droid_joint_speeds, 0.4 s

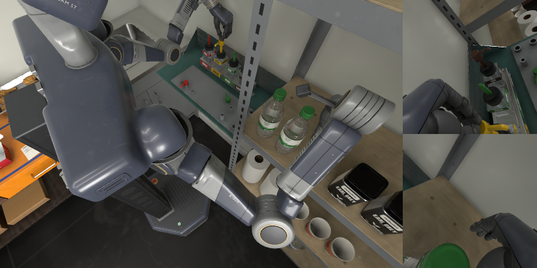R joints 63 69 -42 94 70 -99 -6, 493 -356 1230, 0 0 -100, 94 34 0, 96, tips 15 -12 123, 21 106 124, 4 106 125, -13 107 122, -28 104 102. L joints 16 60 1 61 37 -109 -64, 597 246 1131, 0 0 -100, -45 89 0, 0, tips 15 -41 125, 24 -51 126, 6 -51 126, -10 -40 66, -21 -39 59. Torso joints 716. Base. Camera 59 -432 1744, 23 43 -87, 82 -57 -7

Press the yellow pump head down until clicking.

[-0.02, 0.01, -0.01, -0.02, -0.01, 0.01, 0.00, 0.00, 0.000, 0.000, 0.000, 0.000, 0.000, 0.000, 0.000, 0.000, 0.000, 0.000, 0.000, 0.000, 0.000, 0.000, 0.000, 0.01, -0.06, -0.01, -0.06, -0.01, 0.09, -0.07, 1.00, 0.002, -0.023, -0.010, -0.002, 0.014, -0.006, -0.002, 0.008, -0.007, 0.000, 0.000, -0.012, 0.002, -0.003, -0.007, -0.001, 0.000, 0.000, 0.000]
